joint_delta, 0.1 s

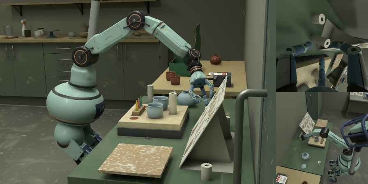R joints 7 43 76 -61 41 132, 648 -230 883, 30 -63 -71, -18 -77 61, 62, tips 0 -39 146, 34 19 146, -33 19 146. Torso joints 214. Base. Camera 769 -2018 1362, -24 94 -24, 97 24 -3

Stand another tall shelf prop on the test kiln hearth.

R508515483501492489484t500509498i489494498m510494498 B500500500
